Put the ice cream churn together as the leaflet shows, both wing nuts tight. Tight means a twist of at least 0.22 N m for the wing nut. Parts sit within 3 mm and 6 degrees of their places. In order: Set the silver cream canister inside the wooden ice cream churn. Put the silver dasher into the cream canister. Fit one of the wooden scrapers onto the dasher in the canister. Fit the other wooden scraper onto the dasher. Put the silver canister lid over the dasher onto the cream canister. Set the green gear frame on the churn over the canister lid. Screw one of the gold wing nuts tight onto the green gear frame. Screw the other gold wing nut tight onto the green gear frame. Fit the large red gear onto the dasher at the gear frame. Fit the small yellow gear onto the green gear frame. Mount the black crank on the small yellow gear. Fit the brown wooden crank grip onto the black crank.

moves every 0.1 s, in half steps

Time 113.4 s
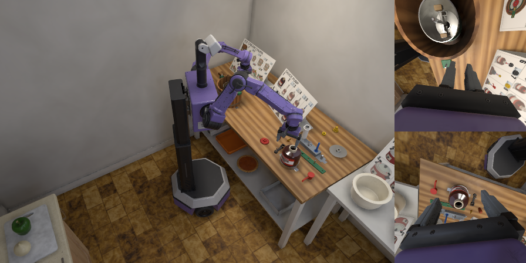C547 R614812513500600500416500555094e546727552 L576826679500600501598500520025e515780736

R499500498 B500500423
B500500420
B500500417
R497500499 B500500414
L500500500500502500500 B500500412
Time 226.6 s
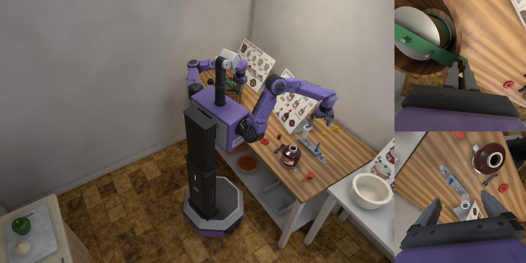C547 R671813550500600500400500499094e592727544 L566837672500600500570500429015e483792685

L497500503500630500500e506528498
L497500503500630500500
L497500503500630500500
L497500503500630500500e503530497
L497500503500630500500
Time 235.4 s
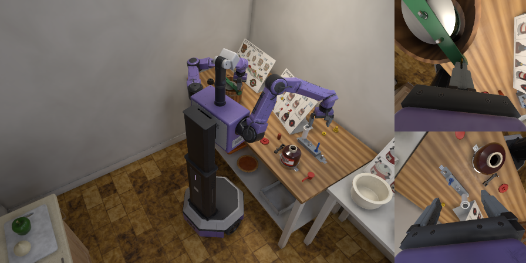C547 R671813551500600500400500499094e593727544 L566834671500600500594500465003e483788685

Re501500502 L497500505500644500500e502530499
L499500504500644500500
L499500504500644500500
L499500504500644500500e502528499
L499500504500644500500
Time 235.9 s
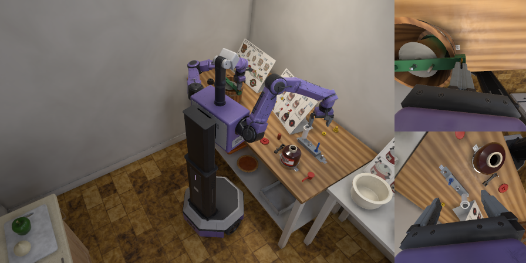C547 R671812551500600500400500499094e593727544 L565834672500600500517500401003e484793685

L501500504500644500500e508534497
L501500502500644500500
L501500502500644500500
L501500502500620500500e503530497
L500500500500574500500
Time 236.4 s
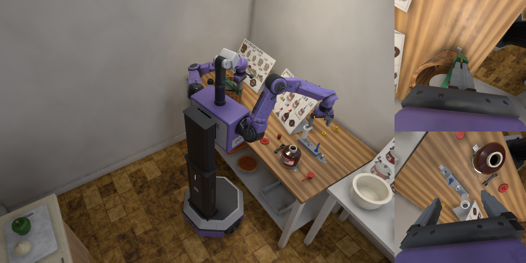C547 R671813551500600500400500499094e593727544 L566834672500600500428500431003e485799685

hold
L500500500500510500500
hold
hold
hold
L500500500500500500540
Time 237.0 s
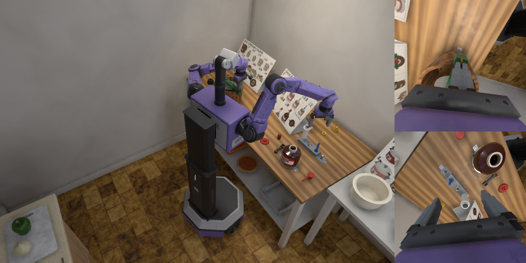C547 R671812551500600500400500499094e593727544 L566834672500600500422500437003e486801684

L500500500500500500540
L500500500500500500535
hold
L500500500500492500500
L500500500500452500500
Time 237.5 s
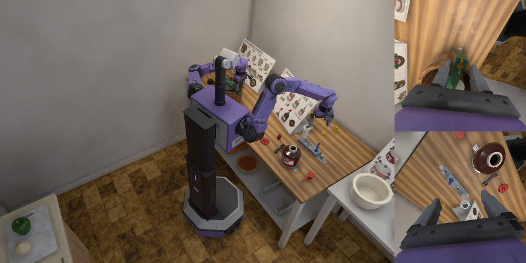C547 R671812551500600500400500499094e593727544 L566834672500600500423500437047e486801684

L500500500500408500500
L500500500500374500500e491476503
L500500500500362500500
L499500498500358500500
L500500500502358499500e492472503
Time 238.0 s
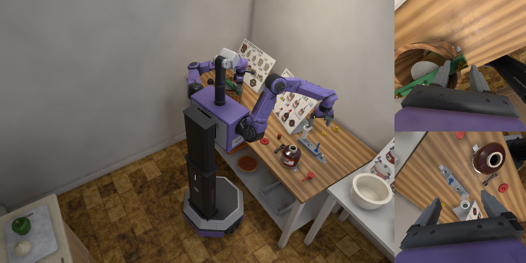C547 R671812551500600500400500499094e593727544 L566834672499600500493500400047e485796685

L500498500502356499500
L500498500500356500500
L500498500500356500500e494474500
L500500500500358500500
L500500500500358500500
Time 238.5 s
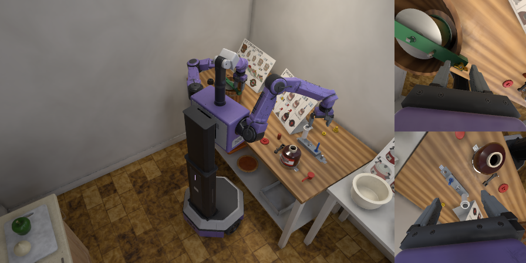C547 R671812551500600500400500499094e593727544 L566834672500600500583500444047e483790685

L500500500500356500500e496476499
L500500500500356500500
L499500498500356500500e497480499
L500498500500358500500
L500498500500358500500
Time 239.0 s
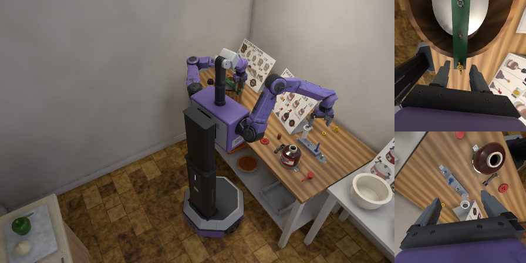C547 R671812551500600500400500499094e593727544 L566834672500600500590500543047e483784685

L500498500500358500500e499480498
L500500500500356500500
L499500498500356500500
L500500500500356500500e499474496
L500500500500356500500
